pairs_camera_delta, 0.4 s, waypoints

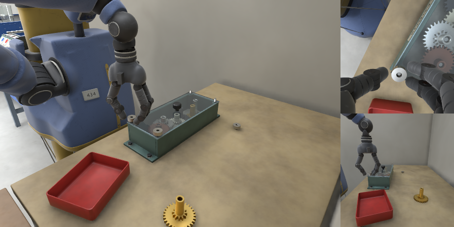R -125 5 741, -1 88 48, 96 14 -23, 31, tips 0 -27 177, 15 26 178, -15 26 178. Base. Camera 1283, 0 -88 -48

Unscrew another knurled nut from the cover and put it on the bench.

position x=+0 y=-2 z=-1 grip=-12 thumb thumb_x=+0 thumb_y=+5 thumb_z=+0 index index_x=+0 index_y=-10 index_z=+0 middle middle_x=+0 middle_y=-6 middle_z=+0 | base forward=+0 left=+0 turn_left=+0.0
